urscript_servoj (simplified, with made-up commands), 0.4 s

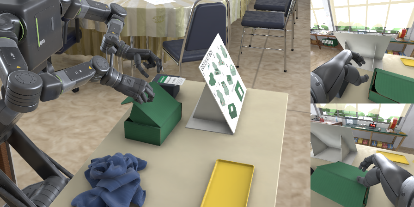R joints 72 49 -89 121 23 -53 108, 483 -75 165, 18 52 -83, 98 -13 14, 22, tips 15 28 125, 24 65 125, 6 65 125, -10 40 66, -22 39 60. L joints 56 56 -86 134 -13 -74 133, 456 145 172, 57 -46 -68, -80 -50 -33, 37, tips 15 -21 124, 24 -72 126, 6 -73 125, -10 -40 66, -21 -40 59. Torso joints 314. Base. Camera 877 -1444 869, -22 86 -46, 97 25 0
right: servoj([1.2577, 0.8568, -1.5506, 2.1096, 0.4091, -0.9290, 1.8843])
right: rq_move(197)
right: set_thumb([0.015, 0.028, 0.125])
right: set_index([0.024, 0.065, 0.125])
right: set_middle([0.006, 0.065, 0.125])
right: set_ring([-0.010, 0.040, 0.066])
right: set_little([-0.022, 0.039, 0.060])
left: servoj([0.9739, 0.9765, -1.5067, 2.3311, -0.2244, -1.2880, 2.3285])
left: rq_move(158)
left: set_thumb([0.015, -0.021, 0.124])
left: set_index([0.024, -0.072, 0.126])
left: set_middle([0.006, -0.073, 0.125])
left: set_ring([-0.010, -0.040, 0.066])
left: set_little([-0.021, -0.040, 0.059])
set_torso([0.314])
set_base([0.000, 0.000, 0.0000])

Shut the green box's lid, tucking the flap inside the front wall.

right: servoj([1.2569, 0.8565, -1.5508, 2.1098, 0.4073, -0.9293, 1.8849])
right: rq_move(189)
right: set_thumb([0.014, 0.025, 0.125])
right: set_ring([-0.010, 0.040, 0.065])
right: set_little([-0.021, 0.039, 0.060])
left: servoj([1.1462, 1.0819, -1.5052, 2.3572, -0.0022, -1.0707, 2.0592])
left: rq_move(98)
left: set_thumb([0.015, -0.010, 0.124])
left: set_index([0.024, -0.084, 0.126])
left: set_middle([0.006, -0.084, 0.125])
left: set_little([-0.021, -0.039, 0.059])
set_base([0.000, 0.000, 0.0001])
